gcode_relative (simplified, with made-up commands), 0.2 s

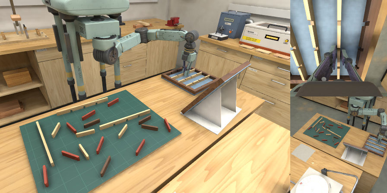R 452 480 33, 0 0 -100, -100 -4 0, 14. Base. Camera 1146 -441 548, -65 53 -55, 61 79 4

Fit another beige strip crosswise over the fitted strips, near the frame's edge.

G91 G1 X0.0 Y0.0 Z0.7 A0.0 B0.0 C0.0 S22.3
